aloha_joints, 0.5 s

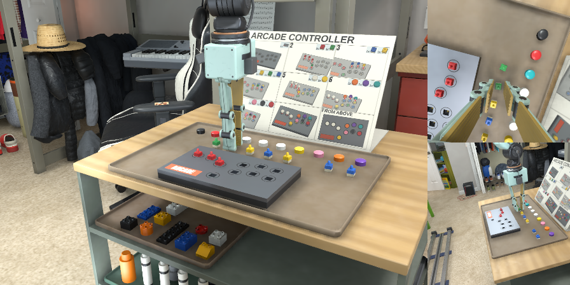R joints -16 59 85 0 36 -81, 889 238 38, 0 0 -100, 99 11 0, 27. Torso joints 150. Camera 35 -286 418, 77 53 -36, 55 -83 -4
[-0.271, 1.022, 1.488, -0.003, 0.633, -1.410, 0.15, 0.150]

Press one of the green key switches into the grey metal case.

[-0.271, 1.021, 1.490, -0.003, 0.632, -1.410, 0.00, 0.150]
